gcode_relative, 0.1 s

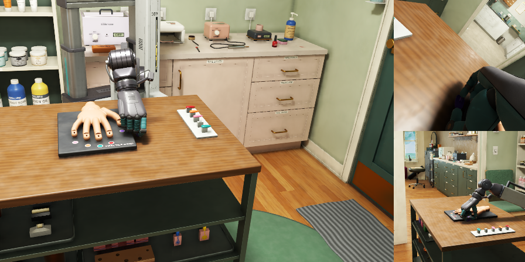R 661 -326 6, -2 1 -100, 96 -26 -2, 7, tips 17 28 104, 18 67 105, 6 32 77, -8 29 70, -16 30 61. Camera 1547 -851 524, -68 59 -44, 63 78 6

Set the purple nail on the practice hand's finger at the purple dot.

G91 G1 X0.0 Y0.0 Z0.0 A0.0 B0.0 C-0.2 S0.0
